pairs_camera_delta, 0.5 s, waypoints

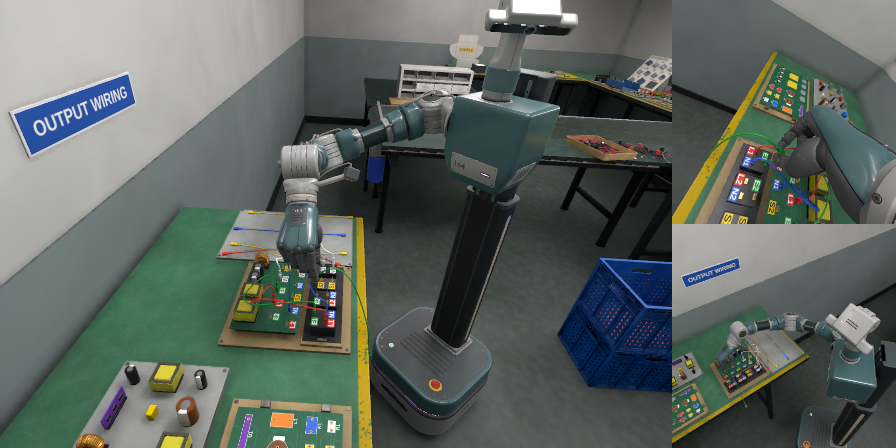R -41 98 710, 15 87 46, -15 48 -86, 0, tips 15 36 124, 16 56 125, 6 45 63, -10 43 56, -22 42 51. Base. Camera 1425, 5 -84 -54

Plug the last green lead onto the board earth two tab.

position x=-30 y=+10 z=+9 rotation rx=-0.1 ry=+1.8 rz=-1.9 thumb thumb_x=+2 thumb_y=+14 thumb_z=-5 index index_x=+2 index_y=-14 index_z=-6 middle middle_x=+0 middle_y=+0 middle_z=+0 ring ring_x=+0 ring_y=-1 ring_z=+0 little little_x=+0 little_y=+0 little_z=+0 | base forward=+0 left=+0 turn_left=+0.0
